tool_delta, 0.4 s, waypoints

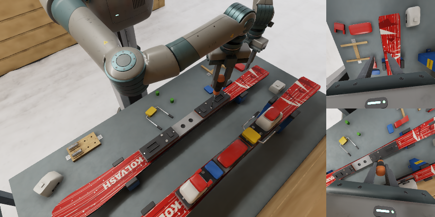R 197 537 497, 0 100 0, 100 0 5, 29. L 386 658 743, 0 100 0, 62 0 -78, 50. Base. Camera 801, -3 81 58, 100 4 0

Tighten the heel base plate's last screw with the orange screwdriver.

R500500499500500378471 L500500499 B500500500
